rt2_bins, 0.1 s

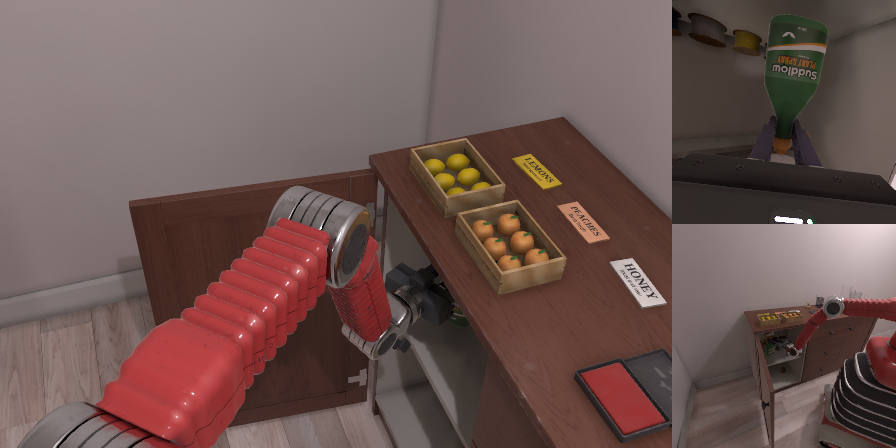R 863 -93 190, 95 -31 -6, 31 95 0, 28. Camera -203 -334 1190, 68 33 -65, 44 -90 0

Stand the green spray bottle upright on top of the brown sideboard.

0 112 138 131 128 128 118 253
